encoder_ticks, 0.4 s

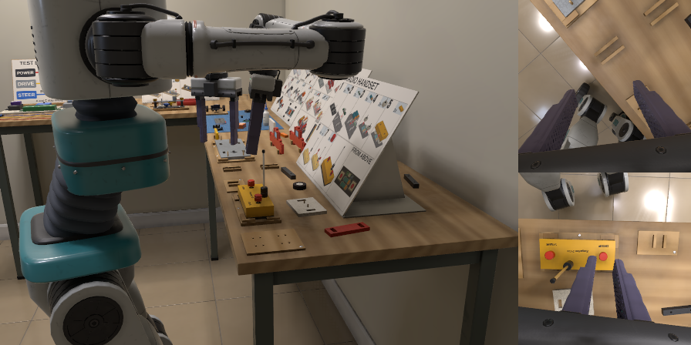R joints 88 17 -85 104 -82 92 110, 349 4 134, -15 7 -99, 39 92 0, 24. L joints 108 60 -112 127 -87 80 -71, 359 241 103, 0 1 -100, 70 -72 0, 80. Torso joints 367. Base. Camera -82 -941 401, 41 86 -30, 90 -43 -2
3051,2237,1085,3228,1118,3090,3305,24,3274,2727,771,3492,1057,2953,1244,80,367,0,0,2048

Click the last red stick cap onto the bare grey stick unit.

3138,2260,1143,3277,1182,3160,3350,64,3275,2726,771,3492,1057,2954,1245,80,367,0,0,2048
